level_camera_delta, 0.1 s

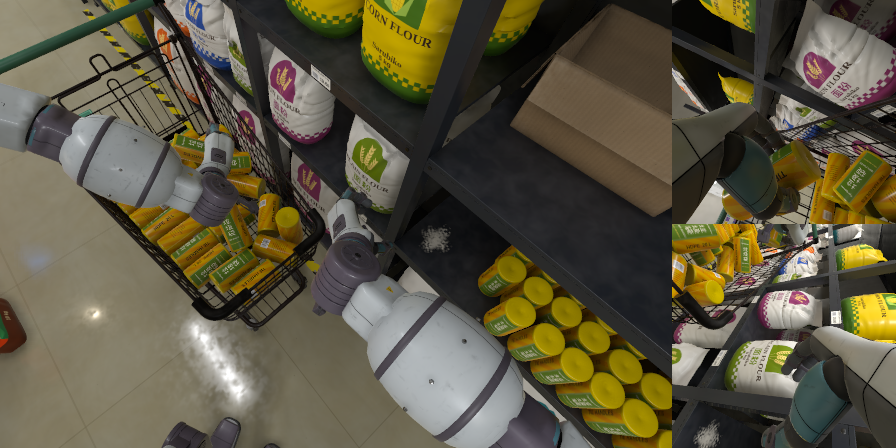R 89 653 330, 62 70 35, -49 0 87, 81, tips 22 8 153, 30 108 154, 6 109 155. L -316 743 578, -49 73 47, -17 45 -88, 53, tips 22 -27 153, 30 -100 155, 6 -101 155. Base. Camera 1675, 1 89 46, 100 -2 0

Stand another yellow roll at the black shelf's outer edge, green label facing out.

R444468518501487500501t500500500i500500500m499500500 L509483486506522517485t501479496i500514499m500507499
